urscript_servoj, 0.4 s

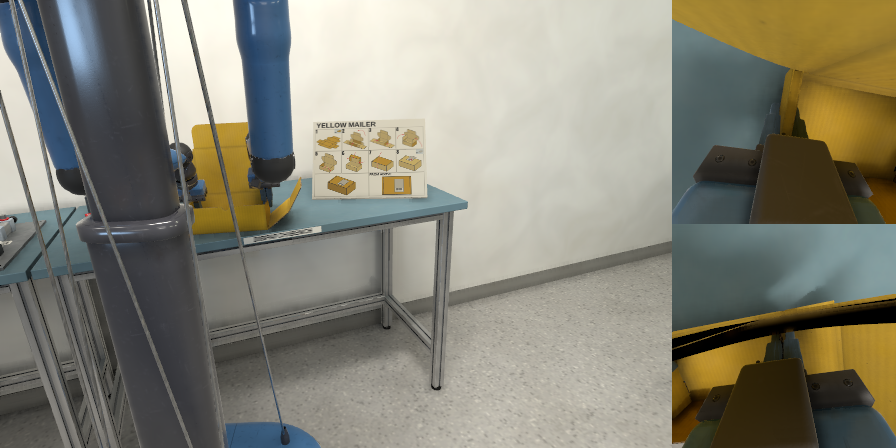R joints -14 2 95 -4 -77 11, 511 -120 904, 34 2 -94, 6 -100 0, 6. L joints -19 -2 94 -8 -74 24, 480 107 878, 34 2 -94, 6 -100 0, 14. Torso joints 811. Base. Camera -806 -339 1302, 94 0 -34, -1 -100 -4
servoj([-0.2517, 0.0297, 1.6577, -0.0676, -1.3485, 0.1952]) # right
rq_move(238) # right
servoj([-0.3334, -0.0347, 1.6460, -0.1338, -1.2899, 0.4113]) # left
rq_move(217) # left
set_torso([0.811])
set_base([0.000, 0.000, 0.0000])

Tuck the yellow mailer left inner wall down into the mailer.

servoj([-0.2506, 0.0303, 1.6530, -0.0693, -1.3410, 0.1968]) # right
rq_move(255) # right
servoj([-0.3207, -0.0422, 1.6511, -0.1338, -1.2864, 0.3917]) # left
rq_move(235) # left
set_base([0.000, 0.000, 0.0004])
